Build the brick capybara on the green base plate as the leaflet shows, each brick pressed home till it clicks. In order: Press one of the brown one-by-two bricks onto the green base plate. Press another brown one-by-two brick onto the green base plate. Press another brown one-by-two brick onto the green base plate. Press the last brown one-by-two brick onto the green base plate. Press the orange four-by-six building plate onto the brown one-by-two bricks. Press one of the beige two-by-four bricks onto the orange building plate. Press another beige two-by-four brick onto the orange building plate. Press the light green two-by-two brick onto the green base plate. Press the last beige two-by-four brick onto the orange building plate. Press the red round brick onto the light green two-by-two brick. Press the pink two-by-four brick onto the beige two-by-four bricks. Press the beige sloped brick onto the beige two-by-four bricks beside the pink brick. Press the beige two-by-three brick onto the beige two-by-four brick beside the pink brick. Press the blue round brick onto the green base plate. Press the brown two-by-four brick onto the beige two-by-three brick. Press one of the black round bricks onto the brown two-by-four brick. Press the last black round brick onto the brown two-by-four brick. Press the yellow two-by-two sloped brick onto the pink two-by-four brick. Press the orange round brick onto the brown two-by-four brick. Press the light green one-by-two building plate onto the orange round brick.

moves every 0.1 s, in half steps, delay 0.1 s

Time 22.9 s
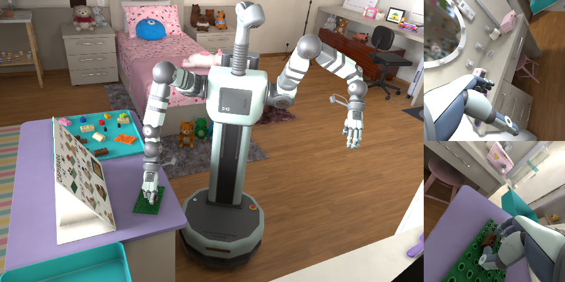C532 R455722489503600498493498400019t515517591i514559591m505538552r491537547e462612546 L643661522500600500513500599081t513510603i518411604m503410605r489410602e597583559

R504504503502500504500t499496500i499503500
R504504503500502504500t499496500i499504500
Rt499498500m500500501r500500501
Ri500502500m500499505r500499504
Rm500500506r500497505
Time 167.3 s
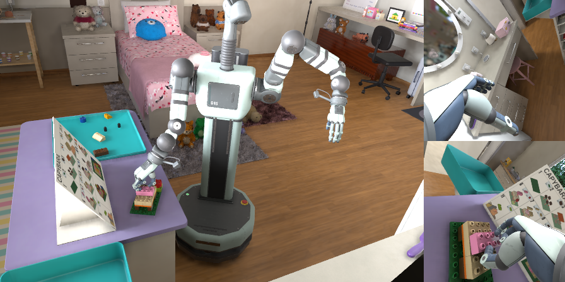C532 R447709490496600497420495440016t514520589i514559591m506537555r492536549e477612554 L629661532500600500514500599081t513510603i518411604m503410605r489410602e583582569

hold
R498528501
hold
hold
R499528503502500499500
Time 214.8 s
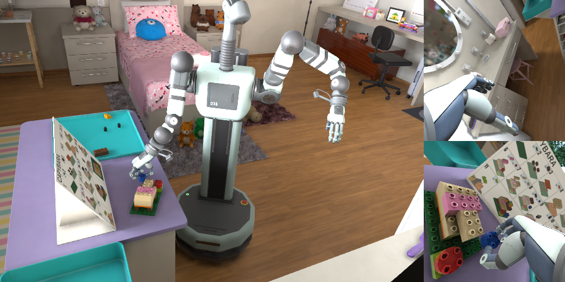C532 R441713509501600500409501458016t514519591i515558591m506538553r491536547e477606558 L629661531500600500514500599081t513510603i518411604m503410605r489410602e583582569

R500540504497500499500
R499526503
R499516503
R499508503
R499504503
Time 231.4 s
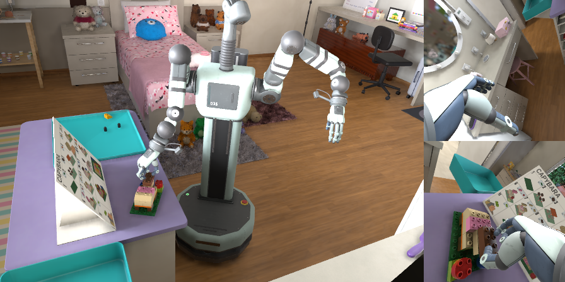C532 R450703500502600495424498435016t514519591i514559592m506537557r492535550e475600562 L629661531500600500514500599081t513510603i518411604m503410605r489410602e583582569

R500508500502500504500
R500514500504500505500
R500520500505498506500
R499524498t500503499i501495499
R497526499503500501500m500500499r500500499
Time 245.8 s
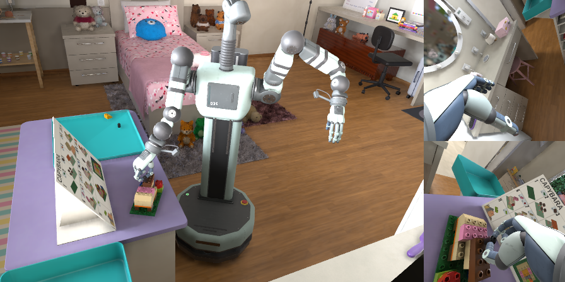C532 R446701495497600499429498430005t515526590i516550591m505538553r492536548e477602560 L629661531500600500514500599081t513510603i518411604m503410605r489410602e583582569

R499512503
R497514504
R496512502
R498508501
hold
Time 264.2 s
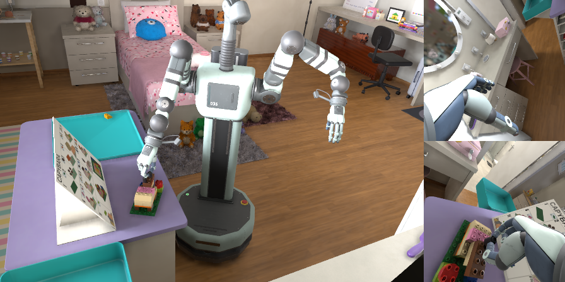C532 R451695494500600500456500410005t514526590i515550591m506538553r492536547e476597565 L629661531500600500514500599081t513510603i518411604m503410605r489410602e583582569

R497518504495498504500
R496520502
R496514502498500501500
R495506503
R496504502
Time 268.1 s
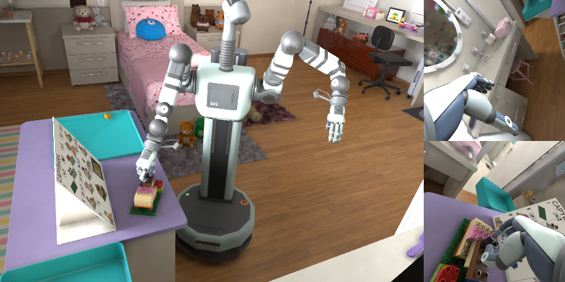C532 R450699494498600497457497410013t514521590i515554591m506538553r492536547e476599562 L629661531500600500514500599081t513510603i518411604m503410605r489410602e583582569

R466464536500506500500t500494500i499509500m500499506r500499504
R443474558501512502500m500500505r500499504
R424490578501520502500i500502500r500499504
R413500588502530504500m500500502r500499503
R412506590504538503500r500499502
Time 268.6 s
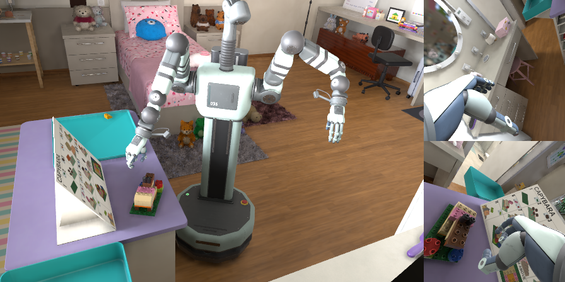C532 R436693509497600498446497416025t514513591i513565591m506537561r492534554e472592570 L629661531500600500514500599081t513510603i518411604m503410605r489410602e583582569

R412508590504540505500m500500501
R412508590504540505500
R414506594504540503500
R418506597504540503500
R420508598506540504500
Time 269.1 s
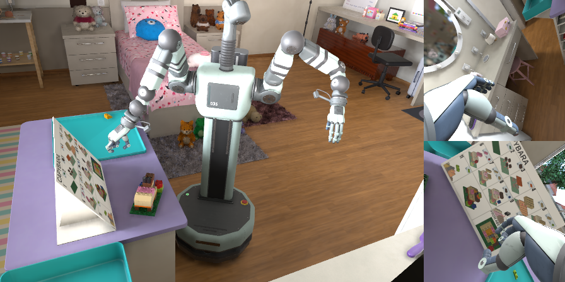C532 R412695534494600504419498442025t514513591i514565591m506536562r492534555e464589573 L629661531500600500514500599081t513510603i518411604m503410605r489410602e583582569

R424508600506540504500
R428508605505540502500
R432508608505540502500
R437508610505538502500
R442508612505538502500
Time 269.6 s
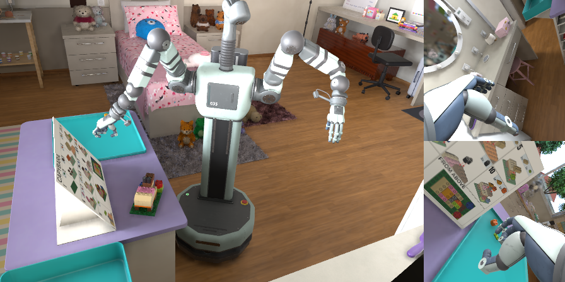C532 R392698563496599511403498477025t514513591i514565591m506536562r492534555e453590576 L629661531500600500514500599081t513510603i518411604m503410605r489410602e583582569

R448508613504540500500
R454508617506540499500
R459508619506540499500
R464508619504540500500
R470506623504540500500
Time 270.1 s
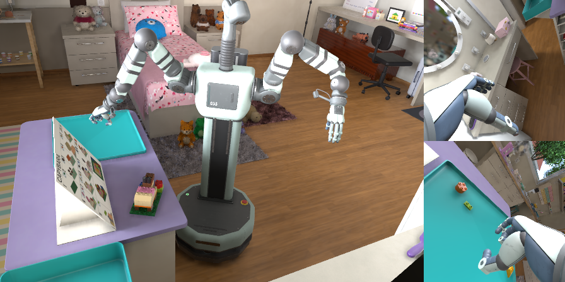C532 R379701596502599517401499515025t514513591i514565591m506536562r492534555e439592582 L629661531500600500514500599081t513510603i518411604m503410605r489410602e583582569

R475506625505540497500
R477508624505540497500
R478508626505538497500
R480508625505538497500
R480512620504536498500
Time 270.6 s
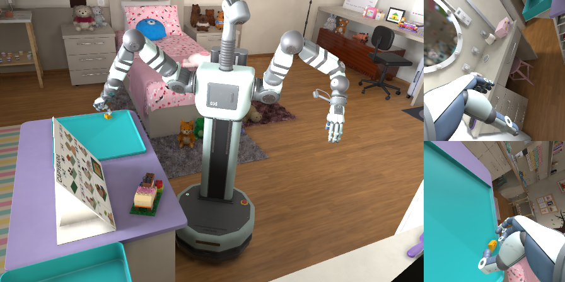C532 R373703630512597520414500551025t514513591i514565591m506536562r492534555e426596591 L629661531500600500514500599081t513510603i518411604m503410605r489410602e583582569

R482518611504530498500
R486526595504520498500
R489536570502512499500
R493540545500506500500
R498532523
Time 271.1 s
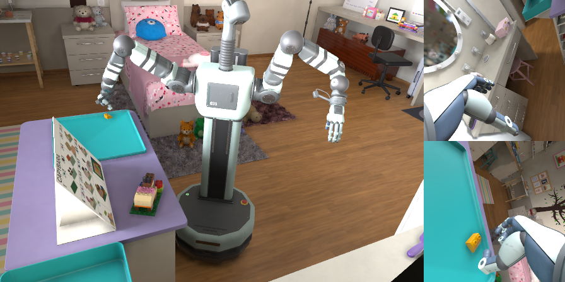C532 R369711656518597519427500568025t514513591i514565591m506536562r492534555e412606602 L628661531500600500514500599081t513510603i518411604m503410605r489410602e583583569

R501520506
R502510499
hold
hold
hold
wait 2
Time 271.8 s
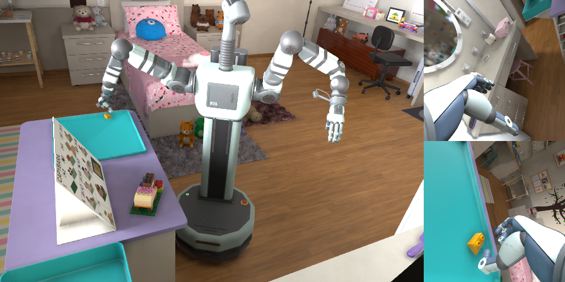C532 R369716657518597519427500568025t514513591i514565591m506536562r492534555e409611604 L628661531500600500514500599081t513510603i518411604m503410605r489410602e583583569

R504498500
hold
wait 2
R504508503500502500500
R505518502
R504528500
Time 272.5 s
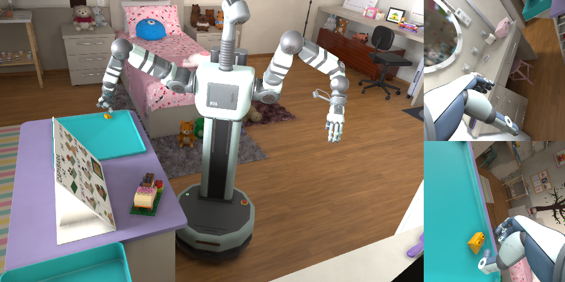C532 R369716657518597519427500569025t514513591i514565591m506536562r492534555e409611604 L628661531500600500514500599081t513510603i518411604m503410605r489410602e583583569

R503534501
R503528501
R504518503
hold
hold
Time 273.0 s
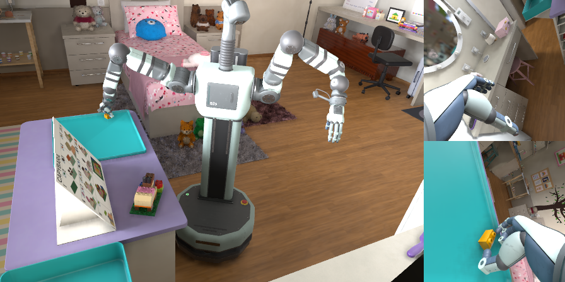C532 R370724657518597519427500569025t514513591i514565591m506536562r492534555e406616606 L628661531500600500514500599081t513510603i518411604m503410605r489410602e583583569

R500498500
hold
Rt500501500i500498500
Rt500505500i500495500
hold
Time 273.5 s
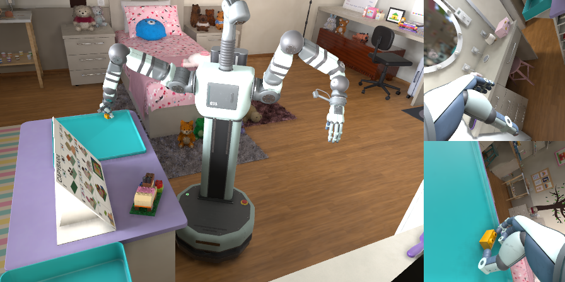C532 R370724657518597519427500569024t514514591i514564591m506536562r492534555e406616606 L628661531500600500514500599081t513510603i518411604m503410605r489410602e583583569

Ri501495500
Rt500502500i500495500
Rt500498500i500500501
Rt500501499i500498499m500500499r500500499
Rt500505499i501495498m500500497r500500498
R503498501t500507498i501493497r500500497
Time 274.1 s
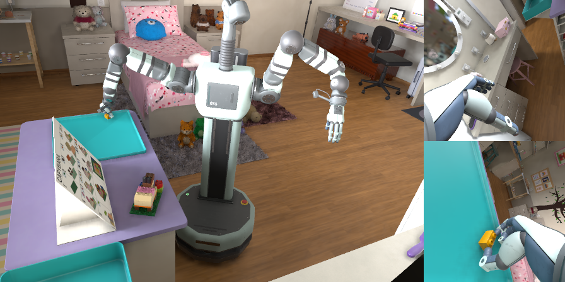C532 R370724657518597519427500569019t514516591i514559592m506536562r492534555e406616606 L628661531500600500514500599081t513510603i518411604m503410605r489410602e583583569

R503486501m500500497
R503468501t501508498i501491497m500500497r500500498
R502442495500498500500r500500498
R503420483500492500500m500500497r500500498
R505420451500476500500r500500498
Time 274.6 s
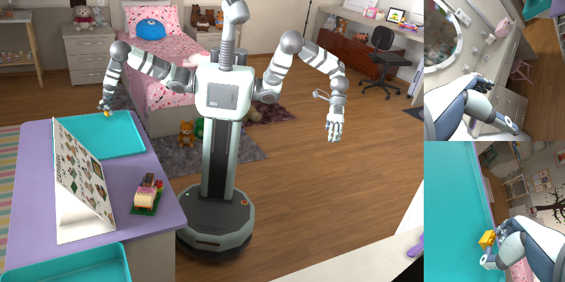C532 R370717656518597519427500568016t514518591i514558591m506537557r492534551e409611604 L628661531500600500514500599081t513510603i518411604m503410605r489410602e583583569

R508430419500460500500
R508452405502450499500m500500498r500500498e558448468
R507472404500444500500
R507480408500442500500
R510484409500442500500m500501499r500501499e543478473
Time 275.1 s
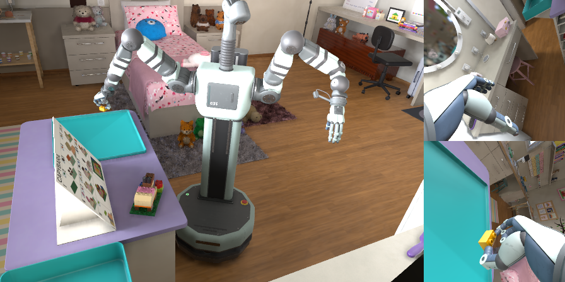C532 R371701635509597524406500535016t514519591i514558591m506537554r492534549e424596595 L629661531500600500514500599081t513510603i518411604m503410605r489410602e583582569

R513484407500442500500e542484467
R519486409499442498500e538482482
R521486410499442498500e531478501
R522486412500442500500r499501499e531482496
R525488413500442500500e529490486
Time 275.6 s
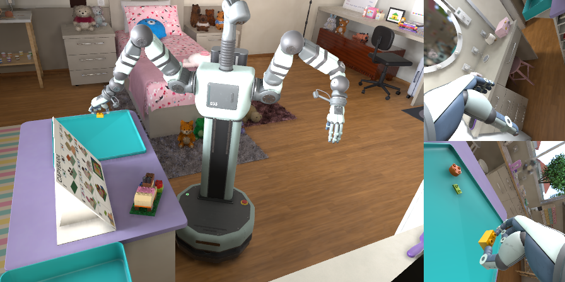C532 R374697609495597525402500480017t514519591i514558591m506538553r492535548e435590590 L629661531500600500514500599081t513510603i518411604m503410605r489410602e583582569

R529488413500440500500e523488498
R532490414500442500500e519490498
R533490416499442498500e517496490
R538492418499442498500
R540492417500442500500
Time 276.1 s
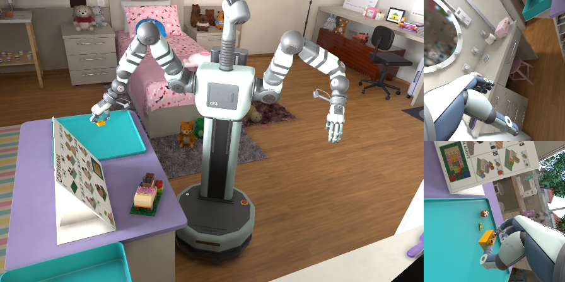C532 R382693584482597519428500430017t514519591i514558591m506538553r491536547e442588587 L629661531500600500514500599081t513510603i518411604m503410605r489410602e583582569

R542494420500442500500
R544494421500442500500
R547496422499442498500
R550496423499442498500
R552496424500442500500
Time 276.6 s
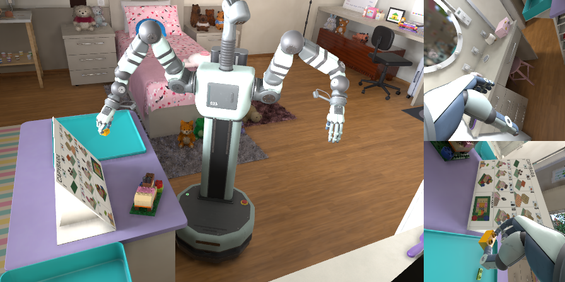C532 R393692560474596506477500403017t514519591i514558591m506538553r491536547e443586589 L629661531500600500514500599081t513510603i518411604m503411605r489410602e583582569

R553498426500442500500
R557498429499442498500
R558500430499442498500
R558500430500442500500
R558500430500442500500
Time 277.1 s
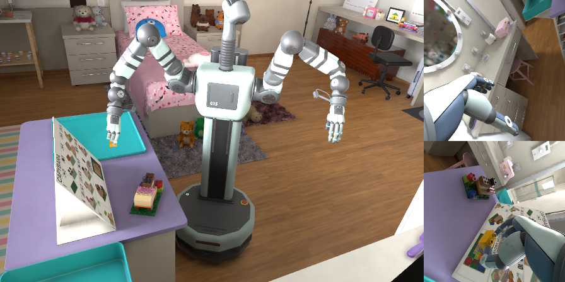C532 R408691539475597491533500405017t514519591i514558591m506538553r491536547e442589585 L629661531500600500514500599081t513510603i518411604m503410605r489410602e583582569

R558500430499442498500
R560500430499442498500e487530468
R559500428500442500500
R559500428500442500500
R560500427499442498500
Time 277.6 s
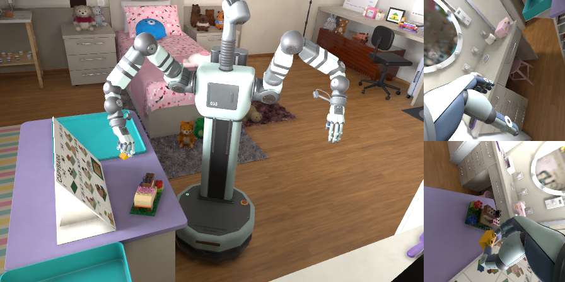C532 R425691518484597479578500438017t514519591i514558591m506538553r491536547e440596575 L629661531500600500514500599081t513510603i518411604m503410605r489410602e583582569

R561498424499444498500
R562500422499450498500
R563502423499458498500
R555504434500474500500
R544506448498486501500
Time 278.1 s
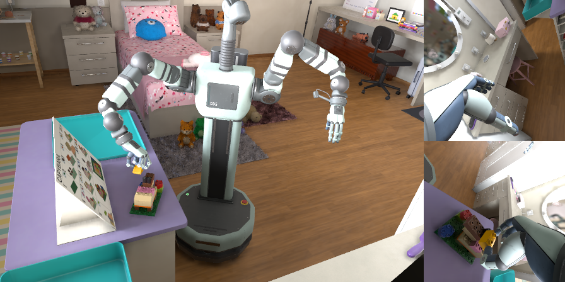C532 R442692496496597475599499484017t514519591i514558591m506538553r491536547e438613562 L629661531500600500514500599081t513510603i518411604m503410605r489410602e583582569

R529508468
R513510485
R505506496
hold
hold
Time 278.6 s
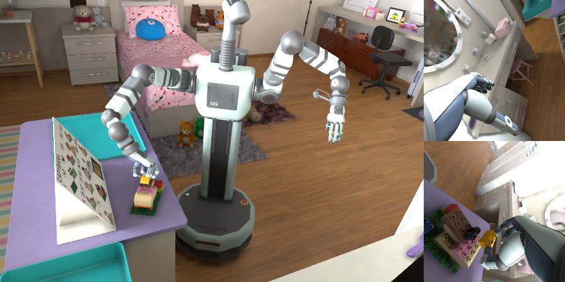C532 R449694487497597474599500490017t514519591i514558591m506538553r491536547e440621557 L629661531500600500514500599081t513510603i518411604m503410605r489410602e583582569

hold
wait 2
R498500505
hold
R499498503
hold
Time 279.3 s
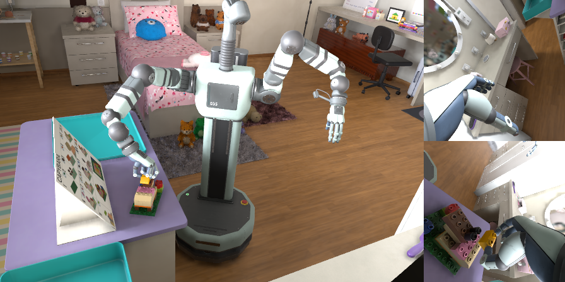C532 R449694487498596474599500490017t514519591i514558591m506538553r491536547e440620557 L629661531500600500514500599081t513510603i518411604m503410605r489410602e583582569

hold
R497506504500498500500
R496516506503498501500
R496528506503498501500
R499536503503498501500
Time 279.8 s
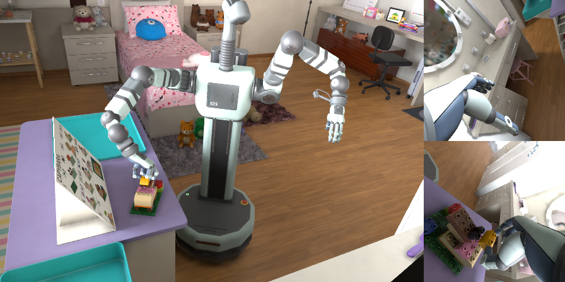C532 R448697488497597475600500491017t514519591i514558591m506538553r491536547e439622557 L629661531500600500514500599081t513510603i518411604m503410605r489410602e583582569

R501536502
R501526502
R502514504t499508497r500501500
R501506506
R501502506
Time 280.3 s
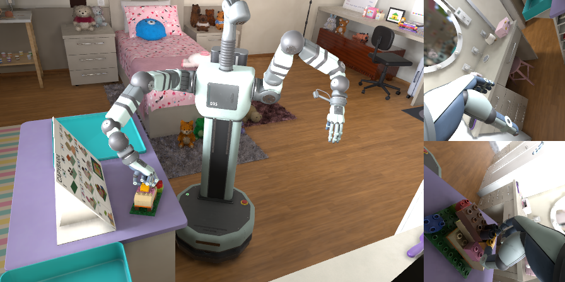C532 R448704488497597476600501491017t514519591i514558592m506538553r491536547e439627555 L629661531500600500514500599081t513510603i518411604m503410605r489410602e583582569

hold
R499502503
hold
hold
R501504502t500509497i502489496
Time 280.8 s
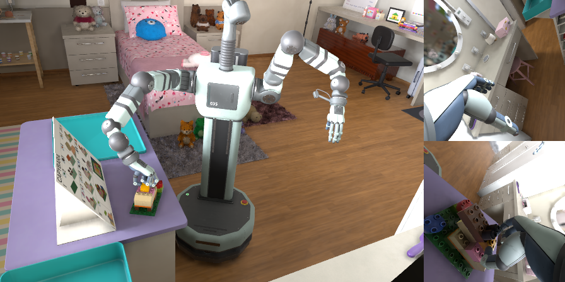C532 R448705488497597476600501491017t513519591i514558592m506538553r491536547e439627555 L629661531500600500514500599081t513510603i518411604m503410605r489410602e583582569

R501506502t501512495i503486494
R499510503501502502500
R499514503501504502500
R501516502
R499518503
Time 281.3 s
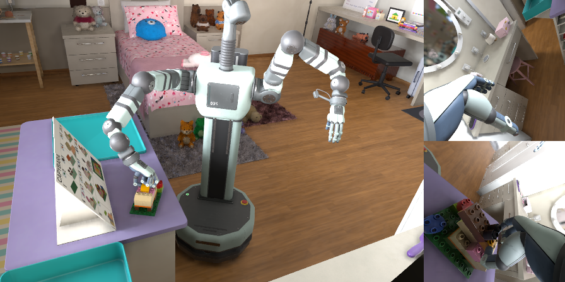C532 R448706488496597476599501490016t514519590i515558592m506538553r491536547e440627554 L629661531500600500514500599081t513510603i518411604m503410605r489410602e583582569

R499518503502500499500
hold
hold
R501516502
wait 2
R501510502t500506499i500493498
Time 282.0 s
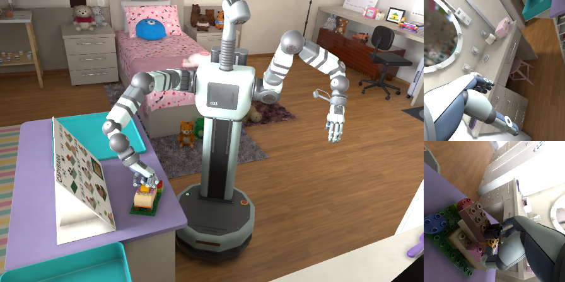C532 R448706488496597476599501489017t514519590i515559591m506538553r491536547e439628554 L629661531500600500514500599081t513510603i518411604m503410605r489410602e583582569

R501502502t500500501i500499500
R501500502t500499500i500501500
R501498502
R501496502t500498499i500501500
R499490503i500501500
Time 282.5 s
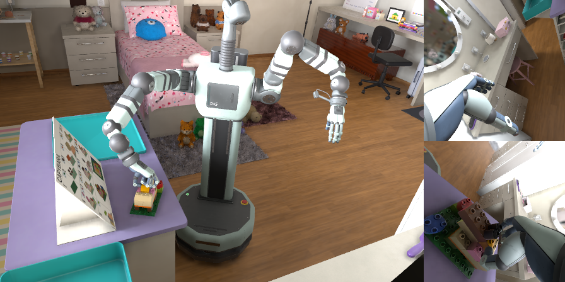C532 R448706488496597477599501489019t514518590i515560591m506538553r491536547e439628554 L629661531500600500514500599081t513510603i518411604m503410605r489410602e583582569

R499480503t499495500i500504500
R498468505t499496500
R494452516500502500500t499498500i499504500m500499503r500499503
R487444533500508500500m500500505r500499504
R474456566502520499500t501500500i499501500m500500505r500499504
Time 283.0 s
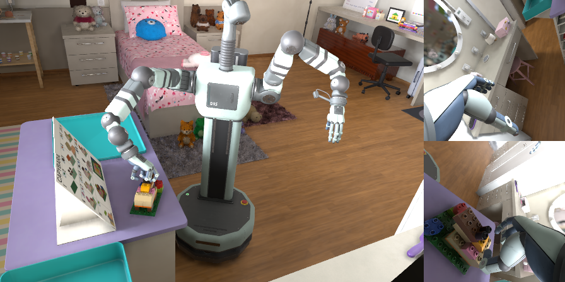C532 R447698490496597477599501488025t513513590i515565591m506537555r491536548e440622556 L629661531500600500514500599081t513510603i518411604m503410605r489410602e583582569

R460476597504534500500t501500501i499500500m500500505r500499504
R453492606504548500500m500499504r501499504
R453504606505556497500r501499504
R455510606505558497500m500500502
R455510606505556497500
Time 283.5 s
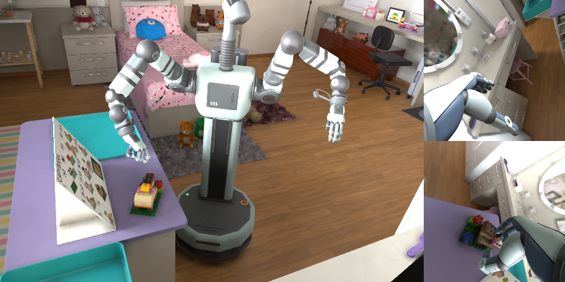C532 R436694516489598483586500449025t514513591i513565591m506536561r492534555e443600569 L629661531500600500514500599081t513510603i518411604m503410605r489410602e583582569

R455508606505556496500
R455508606505558496500
R451508603505558496500
R446508601504558494500
R440508593502556495500
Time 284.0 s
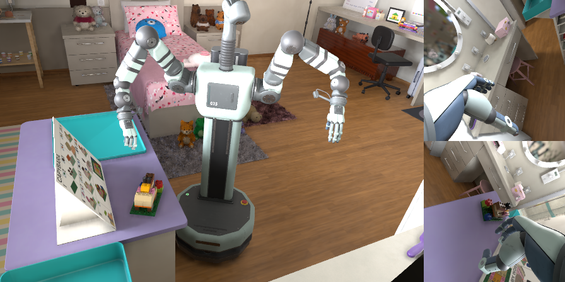C532 R423697545487599493546500411025t514513591i513565591m506537562r492534556e441590583 L629661531500600500514500599081t513510603i518411604m503410605r489410602e583582569

R429510584502558495500e472502524
R415512573502558495500e472514507
R406512558502558495500e467518509
R397512540499558494500e463522511
R390512521497556495500e466524503
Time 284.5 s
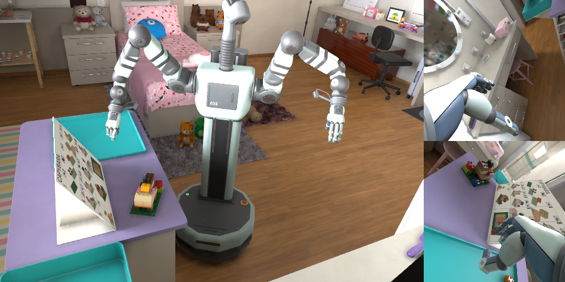C532 R400700565492600501492500400025t514513591i513565591m506537562r492534556e432592591 L629661531500600500514500599081t513510603i518411604m503410605r489410602e583582569

R386512503498556496500e472528493
R388512489498558496500e477528484
R390512479497558495500
R393512476496556495500
R398520476495550498500
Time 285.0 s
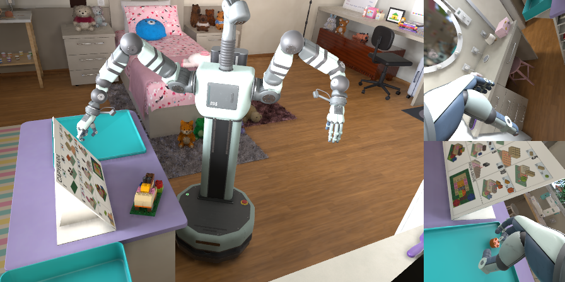C532 R369704564499600502441501420025t514513591i513565591m506537562r492534556e423600590 L629661531500600500514500599081t513510603i518411604m503410605r489410602e583582569

R406528478497542499500
R428538483498528501500
R456542488498514501500
R480536494
R495522498
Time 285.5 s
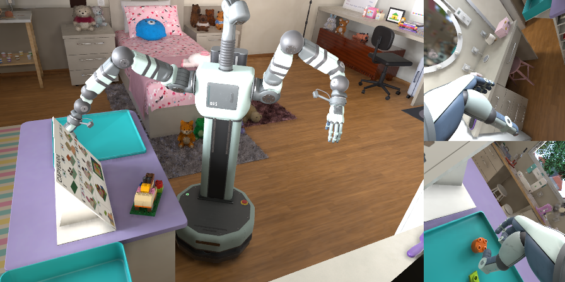C532 R349714559501600500420500440025t514513591i513565591m506537562r492534556e414613586 L628661531500600500514500599081t513510603i518411604m503411605r489410602e583582569

R503510501
hold
hold
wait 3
R503498501
R504498498
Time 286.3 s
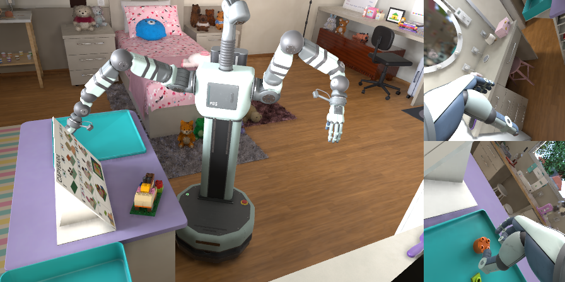C532 R349716559500600500420500439025t514513591i513565591m506537562r492534556e413616586 L628661531500600500514500599081t513510603i518411604m503410605r489410602e583582569

hold
hold
hold
R501504506
R502514508
R502524508
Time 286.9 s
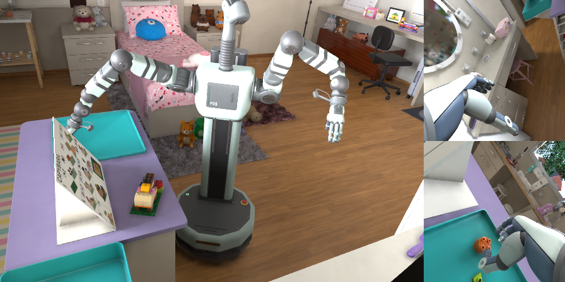C532 R349717560500600500420500439025t514513591i513565591m506537562r492534556e413616586 L628661531500600500514500599081t513510603i518411604m503410605r489410602e583582569

R501530506
R499524503
R501514502
R503506501
R503500501
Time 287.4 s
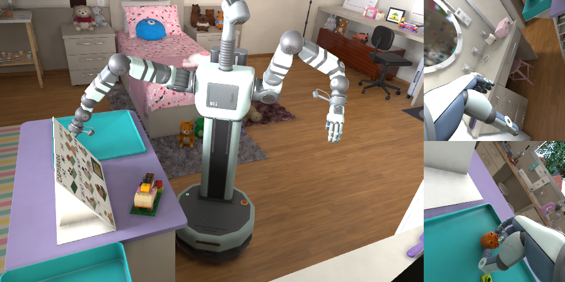C532 R349724560500600500420500439025t514513591i513565591m506537562r492534556e410621586 L628661531500600500514500599081t513510603i518411604m503410605r489410602e583582569

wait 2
Rt500501500i500498500
Rt500504500i500495500
Rt500505500
Ri500495500
Ri500495501
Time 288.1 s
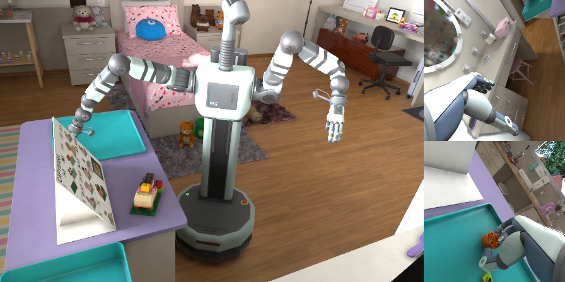C532 R349724560500600500420500439020t514516591i514561591m506537562r492534556e410621586 L628661531500600500514500599081t513510603i518411604m503410605r489410602e583582569

Rt500498500i500499500
Rt500500499i500498499m500500499r500500499
Rt500505498i501495497m500500497r500500497
R501496502t500508498i501494497
R501486502m500500497r500500498
